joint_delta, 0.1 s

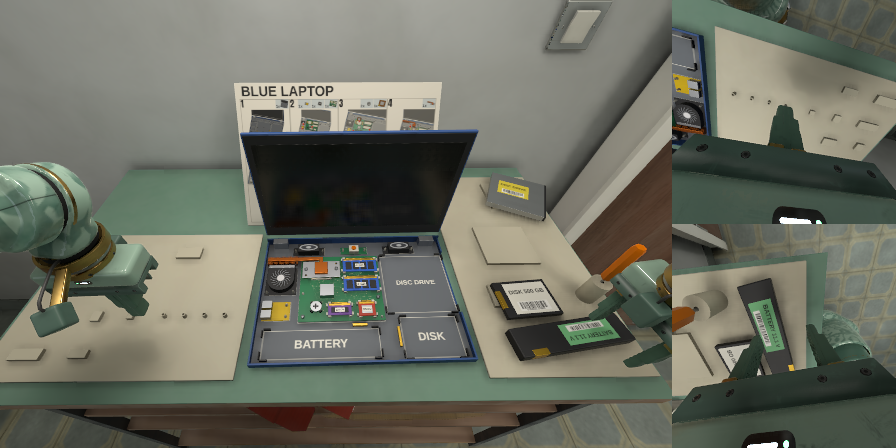R joints 38 96 -49 126 107 -85 141, 322 -427 67, 0 0 -100, -99 -13 0, 60. L joints 75 70 -73 132 117 -111 -82, 362 291 104, 0 0 -100, -3 100 0, 0. Torso joints 323. Base. Head -1 47. Camera 151 -1 508, 68 -1 -73, -1 -100 0

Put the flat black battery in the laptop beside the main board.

R499434518456492450514500 L496505501500498501486500 B500500500 E499500
